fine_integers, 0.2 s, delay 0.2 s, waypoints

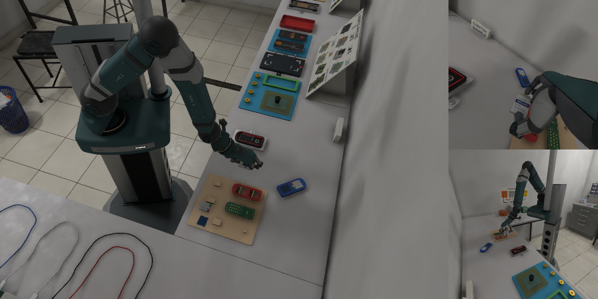R 171 472 860, -13 12 -98, 47 88 5, 29, tips 15 17 107, 16 78 108, 6 44 66. Base. Camera 839 305 1863, -60 7 -80, 11 99 1
17131,47169,86038,-7202,-28947,-1343,2934,1534,1668,10722,1644,7753,10818,636,4450,6628,0,0,0

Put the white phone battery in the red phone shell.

7188,48234,86038,-6888,-28135,-1768,1386,1596,1966,10660,1609,7358,10722,638,4451,6618,62,0,10
